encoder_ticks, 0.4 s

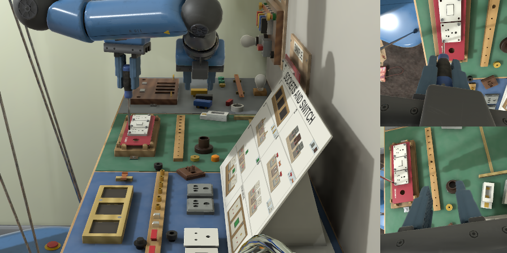R joints 14 14 82 42 -104 84, 510 -175 180, 0 67 -75, 100 0 -1, 37. L joints -48 8 95 0 -104 123, 349 -86 154, -1 0 -100, 96 -26 -1, 22. Torso joints 720. Base. Camera 487 -1382 510, 0 94 -34, 100 0 1
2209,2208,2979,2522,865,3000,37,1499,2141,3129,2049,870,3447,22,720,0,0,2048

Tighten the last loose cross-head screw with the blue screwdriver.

2209,2208,2979,2522,865,3000,37,1498,2138,3131,2048,873,3933,0,720,0,0,2048
